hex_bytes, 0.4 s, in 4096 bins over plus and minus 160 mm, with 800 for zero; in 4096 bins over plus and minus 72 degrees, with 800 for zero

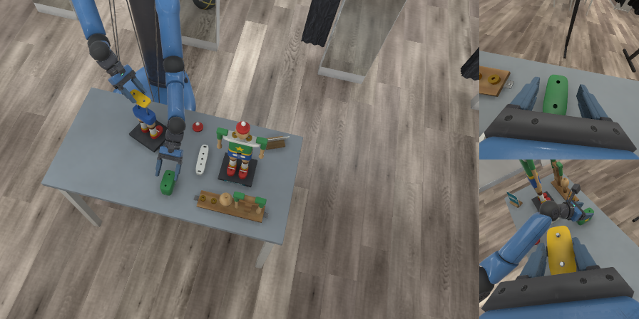R -350 1317 943, 58 70 -42, -58 0 -81, 51. L -236 1539 683, -18 56 -81, -98 1 22, 74. Base. Camera 1637, 5 89 45, 100 -5 0

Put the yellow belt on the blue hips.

7968068728008008008F180080080080080080037D800800800
